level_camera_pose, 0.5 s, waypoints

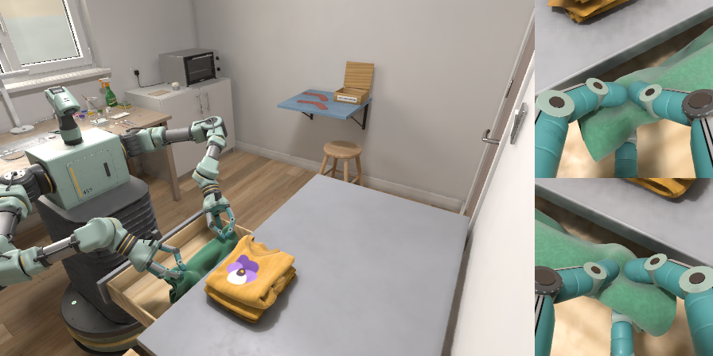R -269 687 653, 80 59 -8, -38 40 -83, 8, tips 0 -13 144, 10 3 142, -12 5 143. L -155 686 812, 34 59 -74, -66 -41 -63, 5, tips 0 12 145, 7 -1 143, -12 -4 144. Base. Camera 1483, -1 50 87, 100 2 0
R433672413580559492462540417008t500500500i500500500m500500500 L461672453534559426434459437005t500500500i500500500m500500500 B500500500

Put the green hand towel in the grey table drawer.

R430679415580559492462540417008t500518490i476489483m525488483 L458679455534559426434459437014t500479487i477511483m528514480
